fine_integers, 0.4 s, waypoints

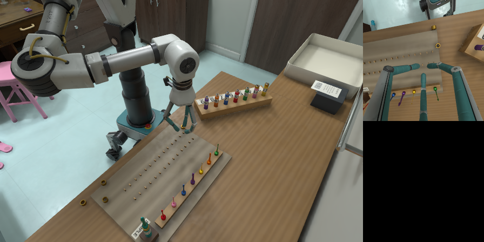R 484 -319 106, 0 0 -100, 79 62 0, 24, tips 0 -19 200, 16 9 199, -16 9 199. Base. Camera 724 -790 724, -31 60 -74, 89 45 -1
48366,-31864,10589,-13751,-28243,16,2425,0,-1852,19950,1581,927,19923,-1622,939,19907,0,0,0

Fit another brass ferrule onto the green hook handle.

40830,-46153,8888,-12813,-28658,-51,2433,0,-1847,19953,1537,895,19916,-1627,951,19902,-14,2,1
